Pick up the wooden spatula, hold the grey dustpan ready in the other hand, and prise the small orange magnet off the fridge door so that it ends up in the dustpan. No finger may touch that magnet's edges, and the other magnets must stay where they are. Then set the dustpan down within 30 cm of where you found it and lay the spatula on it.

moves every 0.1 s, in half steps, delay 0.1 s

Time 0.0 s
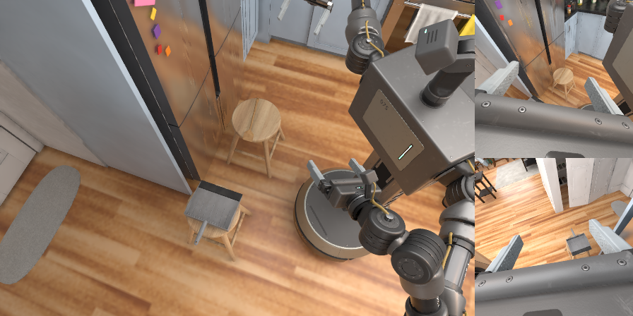C566 R534696441454546424415500552110e595711530 L548698331471540587593532516110e596716236

hold
R500502500 L500502500
R500506500e500506500 L500506500e500506500
R500514500e500514500 L500514500e500514500
R500520500e500522500 L500520500e498520501
R500526500e500528500 L500526500e498526501
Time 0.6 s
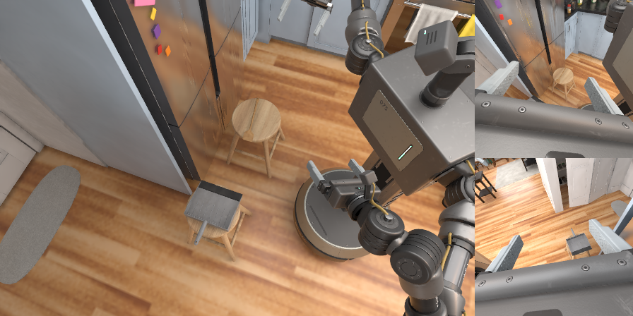C566 R534697441454546424415500552110e595713530 L548700331471540587593532516110e596717236

R500534500e500534500 L500534500e500534500
R500540500e500540500 L500542500e500542500
R500546500e500546500 L502548499e502548499
R500552500e500550500 L502550499e502550499
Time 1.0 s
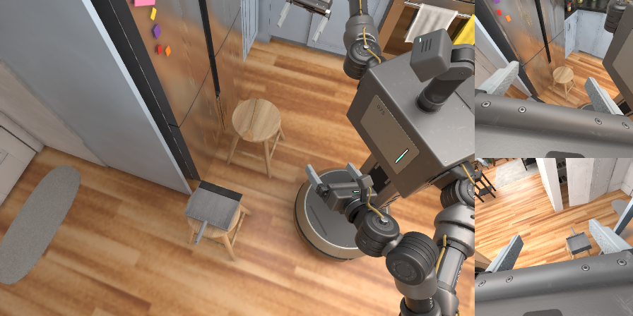C566 R534704441454546424415500552110e595720530 L548707331471540587593532516110e596724236

R500552500e501550502 L500552500e502550499
R500546500e503544500 L500546500e500544500
R502542499e502542499 L500542500e500542500
R502544499e500544500 L500542500e500544500
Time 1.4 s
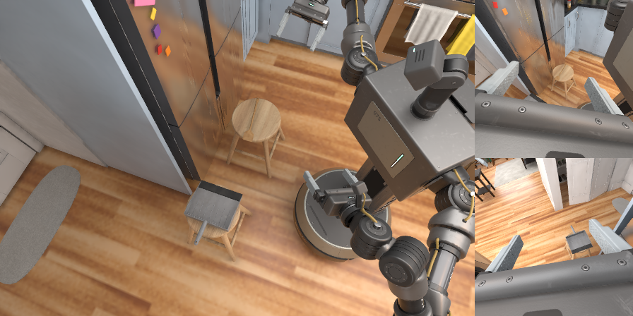C566 R534714441454546424415500552110e596729530 L548717331471540587593532516110e596734236

R500548500e500548500 L500548500e500546500
R500544500e500544500 L500544500e500544500
R500540500e500542500 L500542500e500542500
R500542500e500542500 L500542500e500542500
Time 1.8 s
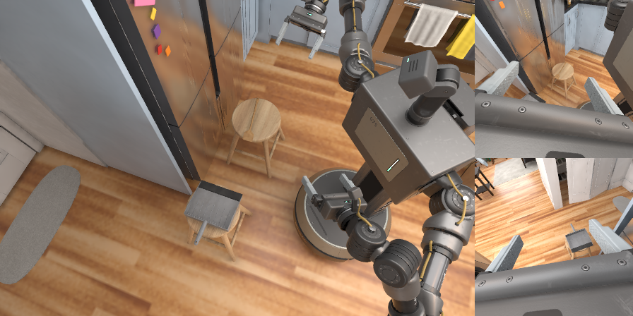C566 R534723441454546424415500552110e596739530 L548726331471540587593532516110e596743235

R500542500e500544500 L500542500e500542500
R500544500e500546500 L500544500e500544500
R500546500e500548500 L500546500e500548500
R500550500e500550500 L500548500e500550500
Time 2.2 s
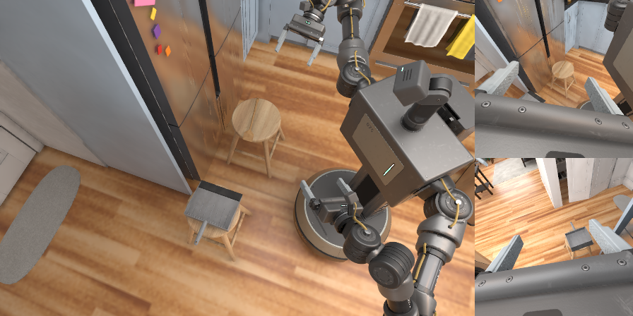C566 R534732441454546424415500552110e596747530 L548735331471540587593532516110e596752235

R500550500e500550500 L500550500e500550500
R500550500e500550500 L500550500e500550500
R500546500e500546500 L500546500e500548500
R502548499e500548500 L502548499e500548500
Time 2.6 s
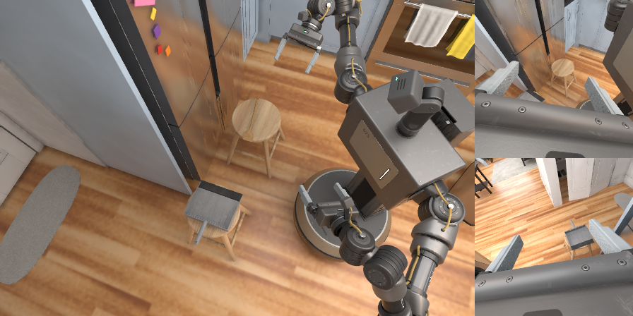C566 R534742441454546424415500552110e596758530 L548745331471540587593532516110e596762235

R502544499e500546500 L502546499e500546500
R500548500e500548500 L500548500e500548500
R500548500e500548500 L500548500e500548500
R500546500e500548500 L500546500e500546500
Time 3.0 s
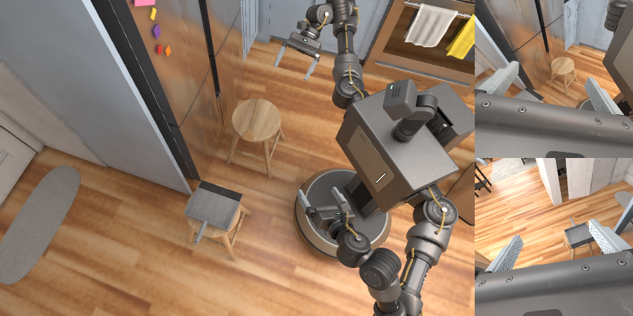C566 R534752441454546424415500552110e596767530 L549755331471540587593532516110e596771235

R501546502e500548500 L500546500e500546500
R501548502e500548500 L500548500e500548500
R500544500e500544500 L500544500e500544500
R500544500e500542500 L500544500e500544500
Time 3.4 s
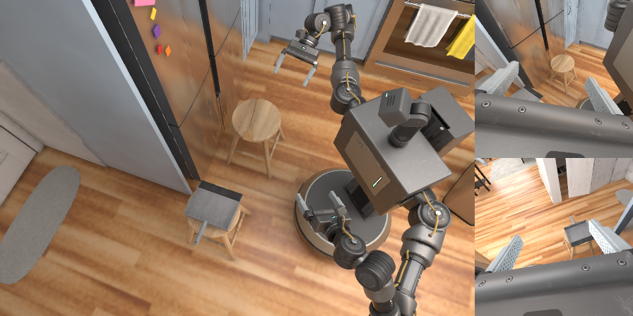C566 R534761441454546424415500552110e596777530 L548764331471540587593532516110e596781235

R500540500e500538500 L500538500e500540500
R500538500e500536500 L500536500e500538500
R500534500e500534500 L500534500e500534500
R500532500e500532500 L500534500e500534500
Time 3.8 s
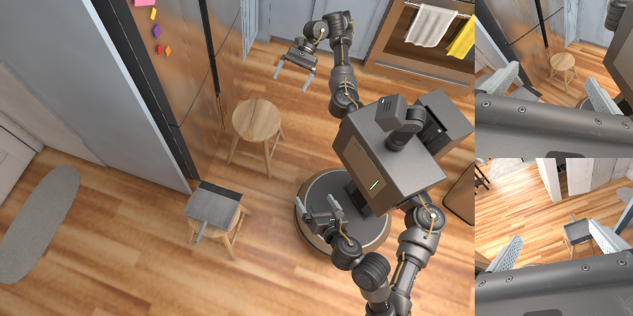C566 R534770441454546424415500552110e596785530 L548772331471540587593532516110e596789236

R500532500e500534500 L500534500e500534500
R500540500e500540500 L500540500e500542500
R502544499e500544500 L500544500e500544500
R502544499e500544500 L500544500e500544500
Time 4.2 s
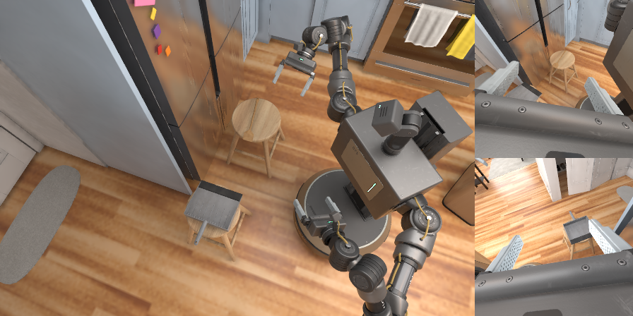C566 R534777441454546424415500552110e596792530 L548780331471540587593532516110e596796236

R500542500e500542500 L502542499e500542500
R500538500e500538500 L502536499e500538500
R500538500e500538500 L500538500e500538500
R500538500e500538500 L500540500e503538500
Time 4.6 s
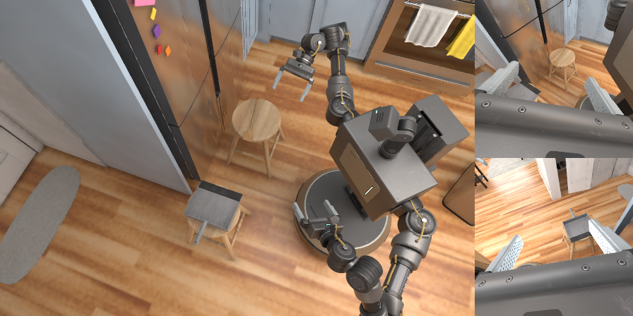C566 R534785441454546424415500552110e596801530 L549788331471540587593532516110e596805236

R500538500e500538500 L500538500e500540500
R500532500e499534498 L500532500e498536501
R500526500e499528498 L500526500e497528502
R500518500e499520498 L500520500e498520501
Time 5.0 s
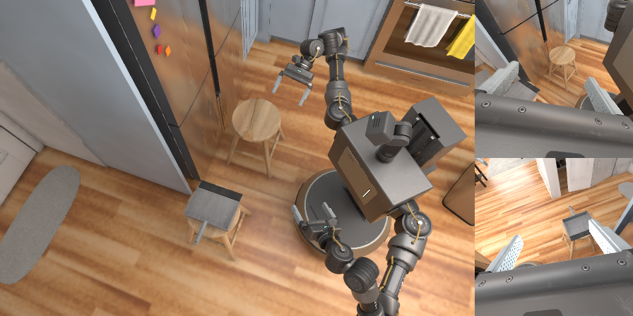C566 R534793441454546424415500552110e596808530 L548796331471540587593532517110e596813236

R500512500 L501510502
hold
hold
hold
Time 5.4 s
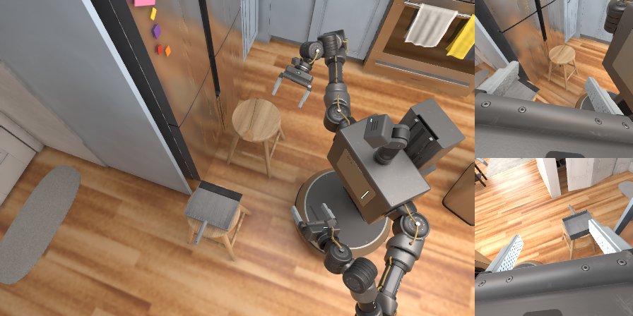C566 R534795441454546424415500552110e595811530 L548798332471540587593532516110e596815236

R487498492491502494460
R471496484483504487460
R450496474472504478460
R434498466466506470500
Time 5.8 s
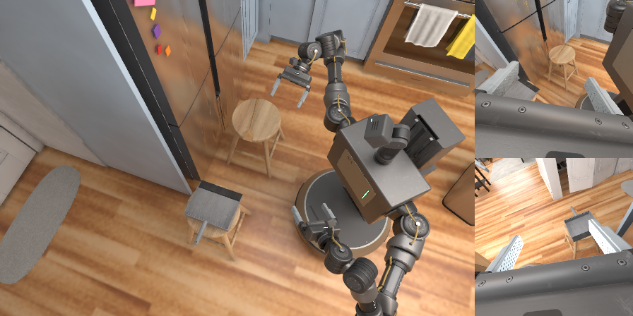C566 R531795439455544422415506553110e592812530 L549798332471540587593532516110e596815236

R421506458463508462460
R415516453464508457468
R415532450469510451500
R415544450476510446500
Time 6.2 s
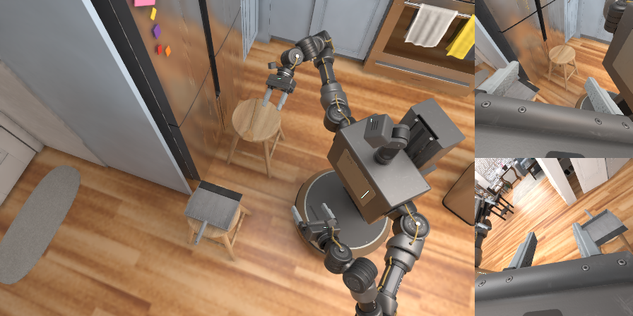C566 R516796432461534414424540551053e577813529 L548798332471540587593532516110e596815236

R417558446482512444500
R419568445486514443500
R424576442492516444500
R429582438495518445500
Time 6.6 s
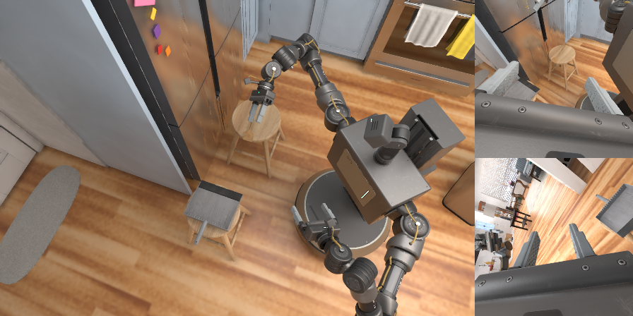C566 R499807421468535412449572548049e558814525 L548798332471540587593532516110e596815236

R433586435495522445500
R438590431495526445500
R443592428493528446500
R448594424493528449500
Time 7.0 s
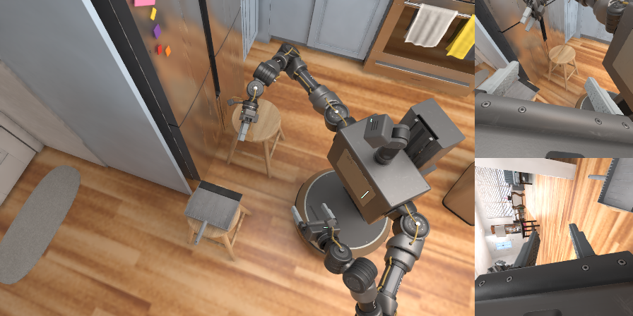C566 R485824408471543415487587548049e538820515 L548798332471540587593532516110e596815236

R455594419491530450500e433540440
R459592419488534452500
R465590417485536452500
R471592418483536453500
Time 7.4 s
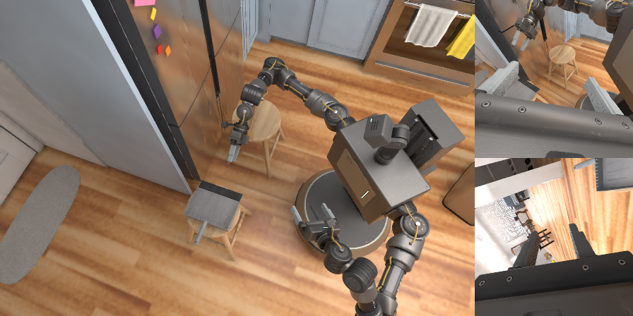C566 R476842392470548417528587540049e523828502 L548798332471540587593532516110e596815236

R477592420483536453500
R482592424485536454500
R488594428485536454500 L502500499
R492596434486536453500
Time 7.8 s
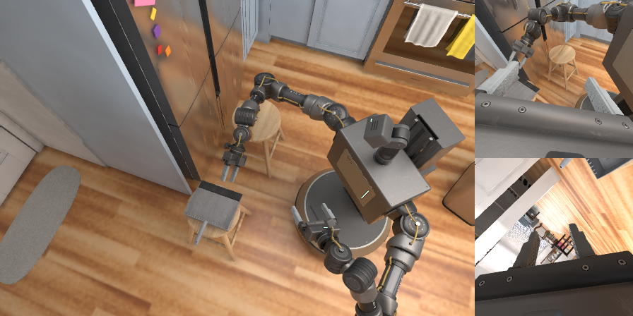C566 R470861376466549420563575520049e514840489 L548798332471540587593532516110e596815236

R498598445491534453500
R501598453495534452500e484546440
R505602462499534451500e486540439
R508602470504532450500e487534440 L500500500
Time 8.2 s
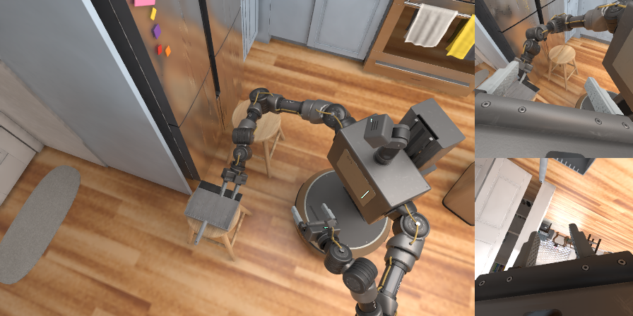C566 R469881364464555425586550496049e510852476 L549798331471540587593532516110e596815236

R512606479509530451500
R515602487513530453500
R518596494517528456500
R517584500516524461500
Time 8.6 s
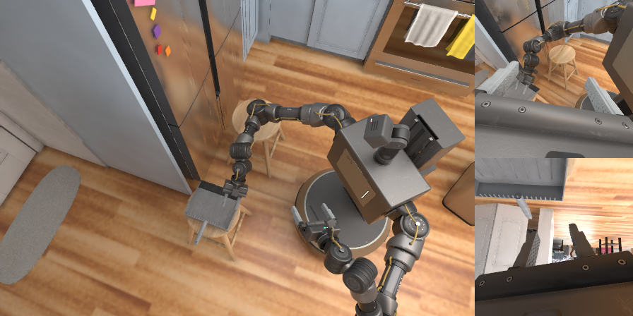C566 R471902359470570435595519477049e508858464 L548798331471540587593532516110e596815236

R512564503513518471500
R510544503510512480500
R504520502506506491500
R501506502
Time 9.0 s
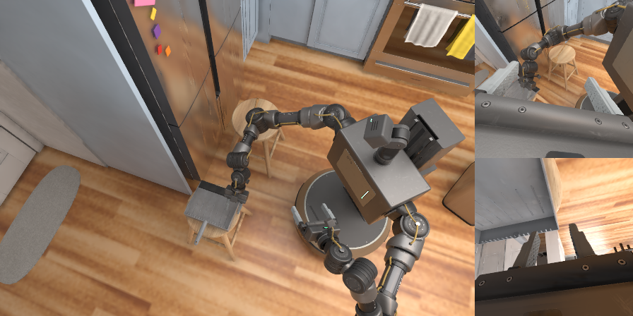C566 R474916360479581446594501465049e507861456 L548798331471540587593532516110e596815236

hold
hold
hold
R496516488500500500489
R493536476
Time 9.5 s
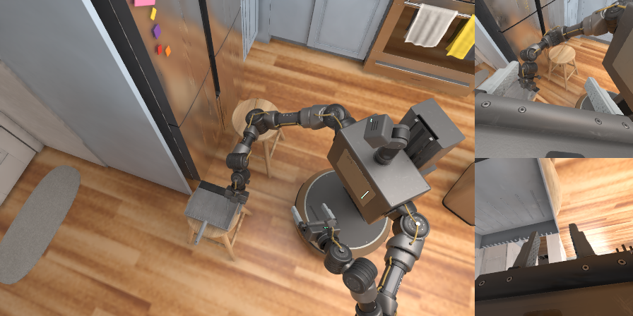C566 R474917360480582447593500464049e507862456 L548798331471540587593532516110e596815236

R490556465
R486562463
R488554467500498500500
R490542473
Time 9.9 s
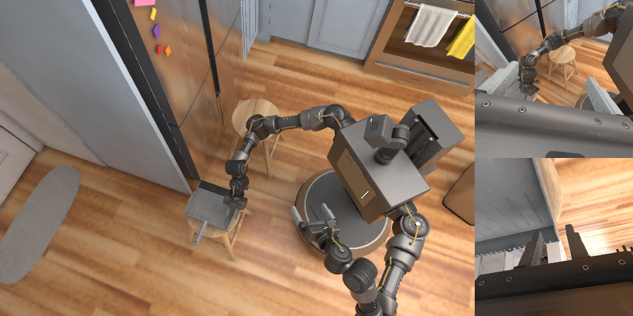C566 R472927354480582447594500465038e508866449 L548798331471540587593532516110e596815236

R492530479
R494526485
R496514491
hold
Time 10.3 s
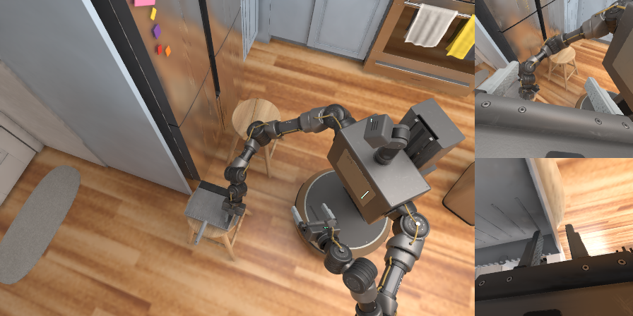C566 R470934349480582446594500465038e509869443 L548798331471540587593532516110e596815236

R500500500
R502500499500500500462
hold
hold
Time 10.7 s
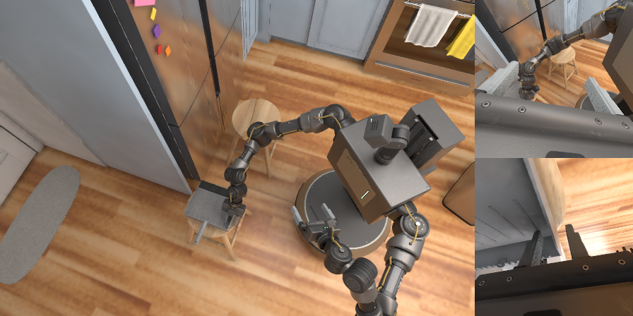C566 R470935348480582446594500465036e509870442 L548798331471540587593532516110e596815236

hold
hold
hold
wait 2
R511498512500488500500
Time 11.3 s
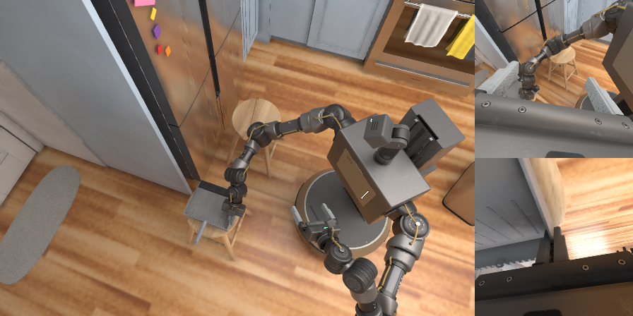C566 R470935348480582447594500465003e509870442 L548798331471540587593532516110e596815236

R522498524500474500500e494486526
R531498537500460500500e492480537
R534498544500452500500e491476536
R533500550500448500500
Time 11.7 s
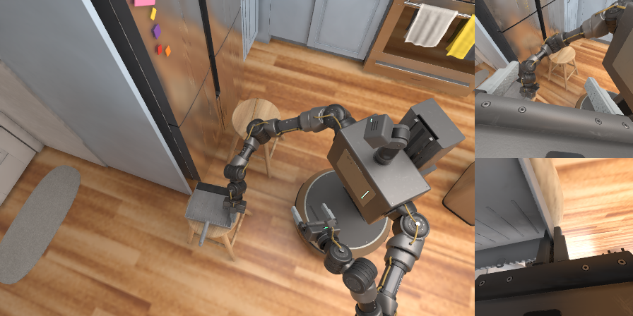C566 R474935352489582444598500481003e508867446 L548798331471540587593532516110e596815236

R530498552500448500500
R523498553500448500500
R520498555500446500500
R512500555501446502500
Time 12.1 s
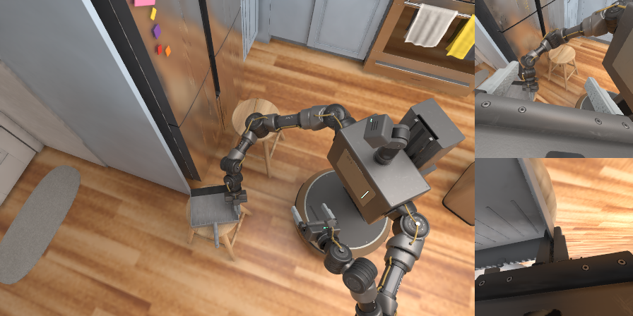C566 R480935363510582443599500517003e506863452 L548798331471540587593532516110e596815236

R507500554501448502500
R501500553503448500500
R498500548501450502500
R495500541501460502500
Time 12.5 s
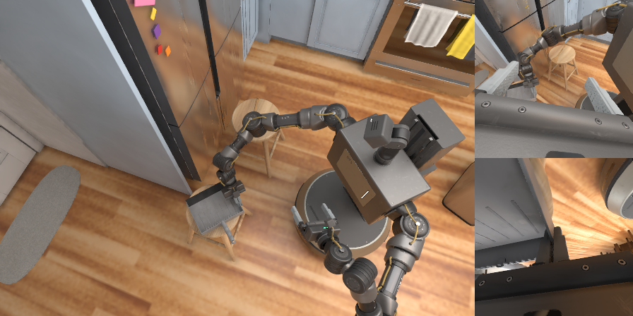C566 R482935374530581451585500552003e503856448 L548798331471540587593532516110e596815236

R494500529501472502530
R496500515501484502500
hold
R500500500
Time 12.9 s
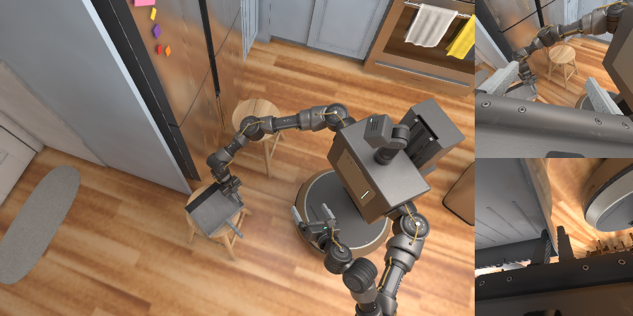C566 R481935380540581458572500569020e500851440 L548798331471540587593532516110e596815236

hold
hold
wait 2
R491482509 L490518500499498498460
R482462520500502500517e491470519 L478540501499494496460
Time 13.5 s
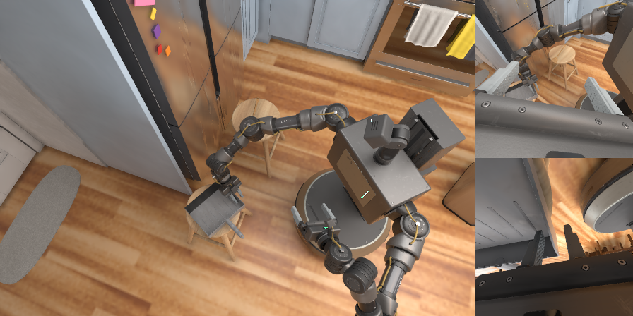C566 R481935380540582459572500570033e500851440 L548798331471540587593532516110e596815236

R470436537501504502500e486448535 L462570502501490494460
R468426555503508500500e491438556 L452588502500488493469
R476436583506524501500e506456609 L444604504500486490500
R493458611507542503500e528482659 L439612504500484490500
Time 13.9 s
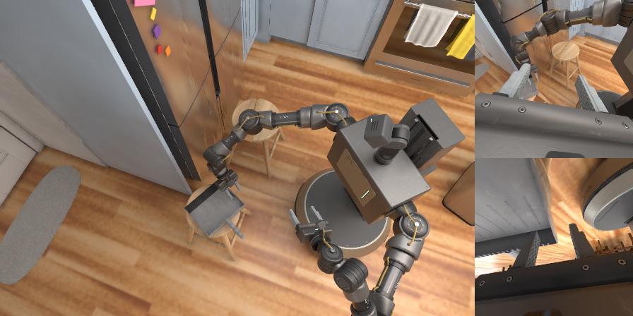C566 R476924387538583458574500568050e498842447 L542811332468541585594528522069e595823236

R505476627509548506500e553494676 L436616504500482490500
R512484627507544507500e564490658 L439612504500482490500
R518498625507538510500e569494638 L440614501501482492500
R521510625505530511500e580494625 L438616500501482492500
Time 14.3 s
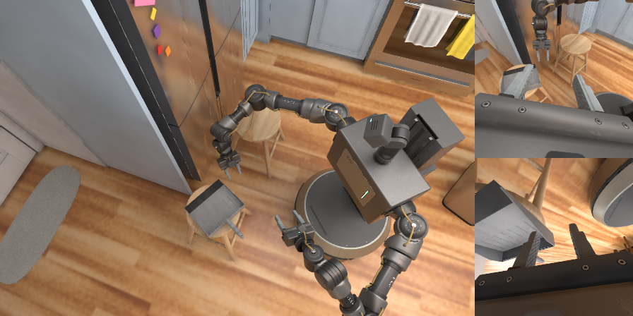C566 R477917411522586454590500543050e507839479 L529834333462544581592521532066e592837239

R524522626503522515500e583488613 L438616503500482490500
R526528626503516518500 L437616501500482490500
R529526622500514520500 L437612501501484492500
R529522622498514521500 L437614501501482492500
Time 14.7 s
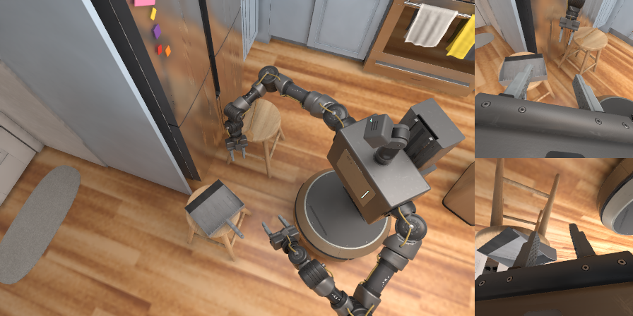C566 R481921436505589455596508527050e524836502 L517857333455546577589515543066e591851245

R525510627498520521500 L435616502501482492500
R523498629498526514500 L437614501503482493500
R525492627500532503500 L438612500503482493500
R529492629503534493500 L437614501503482493500
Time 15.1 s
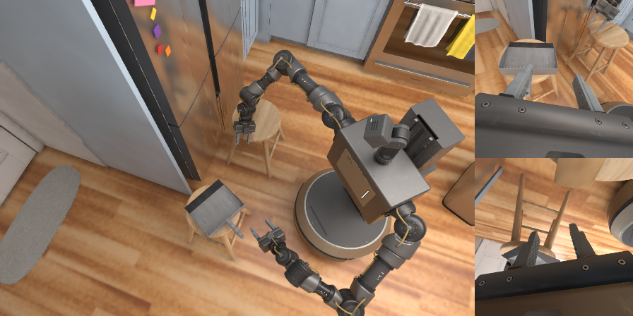C566 R487923461487588454597521513050e543827517 L504881334450548572584509553066e589863252

R532500627506534484500 L435614502503480493500
R536508629506532478500 L437614501503480493500
R535512615508526477500 L443602499503482493500
R536514605509522479500 L448590500504484495500
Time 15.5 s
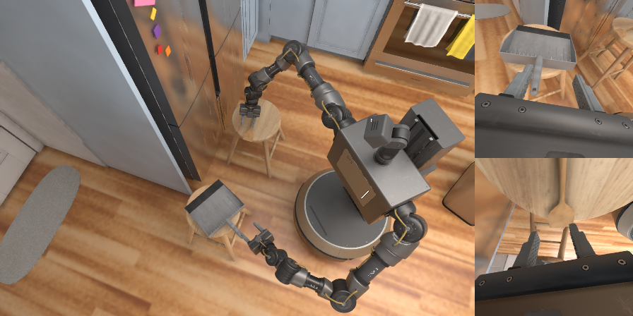C566 R493923487485591460599512490050e552819523 L491904335444549566577504563066e587873262

R528512576507516483500 L461566501503488498500
R520508552506512488500 L473544500502492499500
R509504523 L486520498
hold
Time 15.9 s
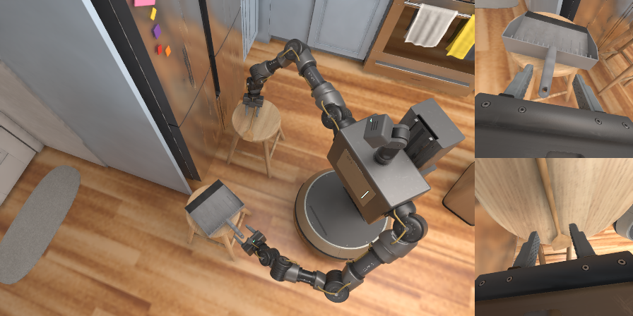C566 R499925504492594466598501478050e553818523 L483919335440550562572500569066e584878271

R500500500
hold
hold
R500500500499500498500
R500502500499500498483 L498502501500500500480
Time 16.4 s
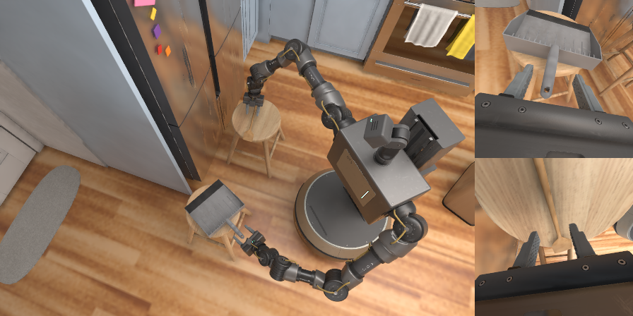C566 R500926505492594467597500478050e554817523 L483920335440550562572500570066e583878271

R500518497 L492512503
R501534494 L487524507500502500500
R503548493 L483536510500504500500
R501548494 L479540512500506500500
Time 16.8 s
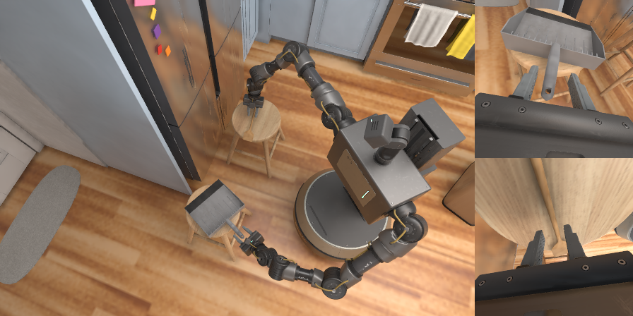C566 R500930505493594466597500478033e552820522 L481923336440550563572500569046e582878273

R500538493 L480536517
R499526496 L480526517
R500518497 L484518516
R500514497 L487512512
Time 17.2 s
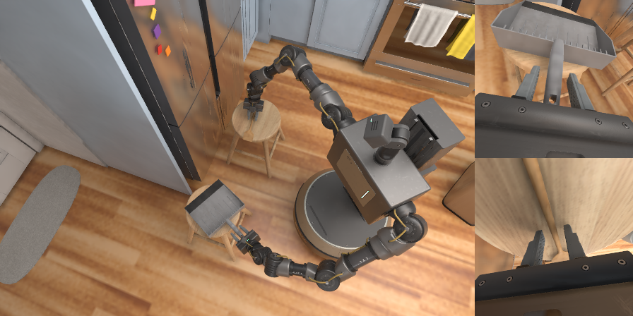C566 R500938503493594466597500478033e549824521 L477930339442550564574500567046e577877280

R500510497 L491506509
R500506497500498500500
hold
R500506497500500500467 L501502502500500500460
